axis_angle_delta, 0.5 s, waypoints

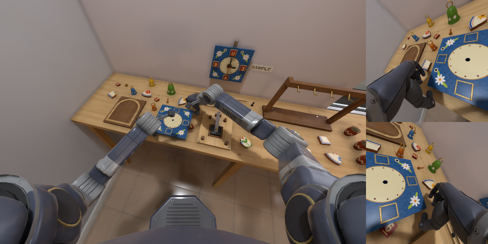R 610 -54 887, 0 0 -100, 86 50 0, 28, tips 16 17 107, 16 76 108, 7 43 75, -10 40 66, -21 39 59. L 480 164 888, 0 1 -100, -87 -50 0, 28, tips 16 -17 107, 16 -76 108, 6 -44 74, -10 -40 66, -21 -39 59. Base. Head 0 55. Camera 106 0 1488, 57 0 -82, 0 -100 0

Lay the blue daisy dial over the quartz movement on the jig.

right position: -0.1 0.0 -2.5; gripper: 2.8; thumb: 0.0 0.0 0.0; index: 0.0 0.1 0.0; middle: 0.0 0.0 0.0; ring: 0.0 0.0 0.0; little: 0.0 0.0 0.0
left position: 0.0 0.0 -2.5; rotation: -0.98 0.19 0.01 0.5; gripper: 2.8; thumb: -0.1 0.0 0.0; index: 0.0 0.0 0.0; middle: 0.0 0.0 0.0; ring: 0.0 0.0 0.0; little: 0.1 0.0 0.0
base: 0.0 0.0 0.0
